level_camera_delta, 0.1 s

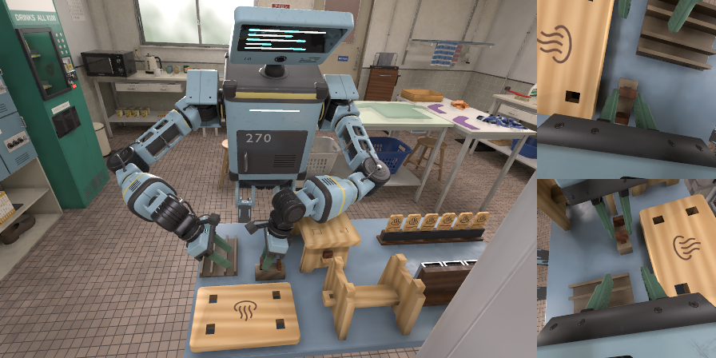R -97 584 534, 64 76 6, 9 0 -100, 50. L 16 610 542, -26 97 -3, -9 0 100, 27. Base. Camera 676, 2 51 86, 100 -4 0

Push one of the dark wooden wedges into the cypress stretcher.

R500500500 L500480500500500500473 B500500500
